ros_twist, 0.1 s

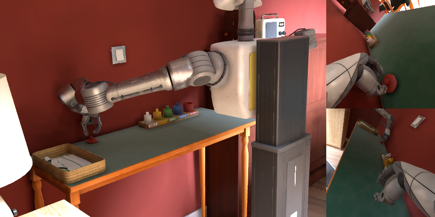R 461 -331 147, 0 0 -100, 50 87 0, 28, tips 15 28 134, 25 73 135, 7 73 135, -11 43 71. L 691 348 51, 14 0 -99, 0 100 0, 32, tips 15 -26 134, 25 -74 135, 7 -75 135, -11 -44 71. Base. Camera -876 1260 596, 73 -64 -24, -67 -74 -4

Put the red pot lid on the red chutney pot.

right_twist: {linear: {x: 0.000, y: 0.000, z: 0.000}, angular: {x: 0.00, y: 0.00, z: 0.00}}
right_gripper: {position: 0.028}
right_thumb: {thumb_x: 0.000, thumb_y: 0.000, thumb_z: 0.000}
right_index: {index_x: 0.000, index_y: 0.000, index_z: 0.000}
right_middle: {middle_x: 0.000, middle_y: 0.000, middle_z: 0.000}
right_ring: {ring_x: 0.000, ring_y: 0.000, ring_z: 0.000}
left_twist: {linear: {x: -0.007, y: 0.002, z: -0.049}, angular: {x: 0.00, y: 0.00, z: 0.00}}
left_gripper: {position: 0.032}
left_thumb: {thumb_x: 0.000, thumb_y: 0.000, thumb_z: 0.000}
left_index: {index_x: 0.000, index_y: 0.000, index_z: 0.000}
left_middle: {middle_x: 0.000, middle_y: 0.000, middle_z: 0.000}
left_ring: {ring_x: 0.000, ring_y: 0.000, ring_z: 0.000}
cmd_vel: {linear: {x: 0.000, y: 0.000}, angular: {z: 0.00}}
